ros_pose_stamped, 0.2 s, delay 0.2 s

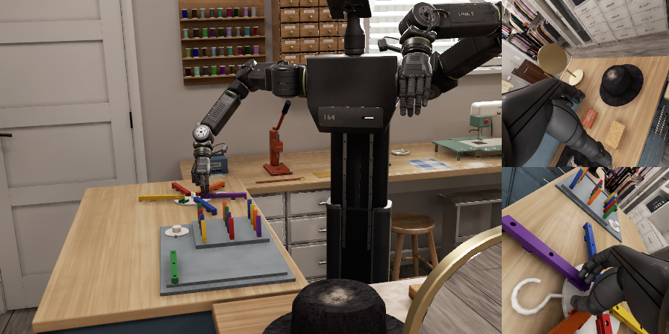R 85 -506 32, 2 0 -100, 96 29 2, 27, tips 12 19 104, 20 59 104, 5 58 104, -8 34 56, -18 33 50. L 538 187 394, 0 0 -100, -100 0 0, 81, tips 13 10 103, 18 -89 104, 3 -90 105, -11 -90 102, -24 -88 86. Base. Camera 1707 244 557, -91 -33 -24, -33 94 -4
right_pose: {position: {x: 0.0846, y: -0.5063, z: 0.0316}, orientation: {x: 0.595, y: 0.804, z: 0.008, w: 0.007}}
right_gripper: {position: 0.0267}
right_thumb: {thumb_x: 0.0122, thumb_y: 0.0191, thumb_z: 0.1042}
right_index: {index_x: 0.0198, index_y: 0.0586, index_z: 0.1043}
right_middle: {middle_x: 0.0052, middle_y: 0.0581, middle_z: 0.1043}
right_ring: {ring_x: -0.0084, ring_y: 0.0338, ring_z: 0.0557}
right_little: {little_x: -0.0180, little_y: 0.0328, little_z: 0.0503}
left_pose: {position: {x: 0.5380, y: 0.1866, z: 0.3939}, orientation: {x: 0.707, y: -0.707, z: 0.000, w: 0.001}}
left_gripper: {position: 0.0806}
left_thumb: {thumb_x: 0.0126, thumb_y: 0.0104, thumb_z: 0.1033}
left_index: {index_x: 0.0177, index_y: -0.0890, index_z: 0.1043}
left_middle: {middle_x: 0.0033, middle_y: -0.0895, middle_z: 0.1052}
left_ring: {ring_x: -0.0105, ring_y: -0.0901, ring_z: 0.1021}
left_little: {little_x: -0.0237, little_y: -0.0879, little_z: 0.0857}
base: {forward: 0.0000, left: 0.0000, turn_left: 0.000}

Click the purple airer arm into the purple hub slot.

right_pose: {position: {x: 0.0829, y: -0.5068, z: 0.0272}, orientation: {x: 0.594, y: 0.805, z: 0.000, w: 0.002}}
right_gripper: {position: 0.0292}
right_thumb: {thumb_x: 0.0124, thumb_y: 0.0190, thumb_z: 0.1042}
right_index: {index_x: 0.0202, index_y: 0.0603, index_z: 0.1063}
right_middle: {middle_x: 0.0060, middle_y: 0.0615, middle_z: 0.1061}
right_little: {little_x: -0.0173, little_y: 0.0325, little_z: 0.0499}
left_pose: {position: {x: 0.5375, y: 0.1840, z: 0.3953}, orientation: {x: 0.707, y: -0.707, z: -0.001, w: 0.001}}
base: {forward: -0.0001, left: -0.0001, turn_left: 0.000}
